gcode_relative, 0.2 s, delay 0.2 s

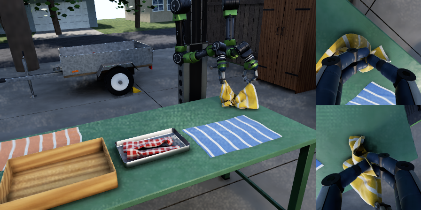R 452 -92 165, 0 14 -99, -89 45 6, 0, tips 0 -5 142, 12 6 145, -12 7 145. L 518 81 158, 0 0 -100, 84 54 0, 0, tips 0 6 142, 12 -7 144, -12 -7 144. Base. Camera 1743 -1084 673, -86 33 -39, 38 92 -5

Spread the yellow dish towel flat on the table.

T1 G91 G1 X-0.3 Y-0.2 Z18.1 A0.0 B0.0 C0.0 S0.5
T2 G91 G1 X0.0 Y-0.6 Z18.0
